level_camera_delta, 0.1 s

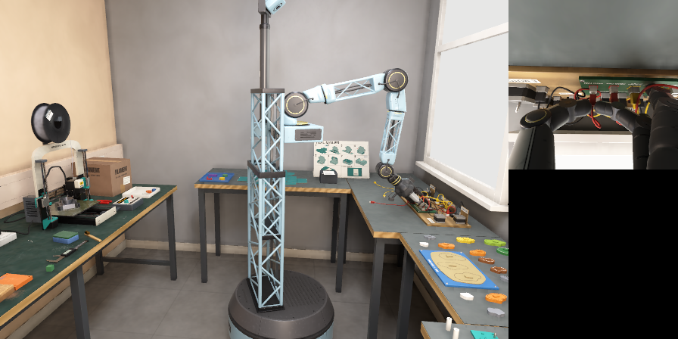R 902 580 1788, 75 65 -9, 14 -3 99, 3, tips 0 -15 159, 30 97 175, 0 12 161, -30 98 175. Base. Camera 635, 0 21 98, 100 0 0

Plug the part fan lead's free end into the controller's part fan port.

R500499500500500500503t500498499i500523485m500503499r500519489 B500500500
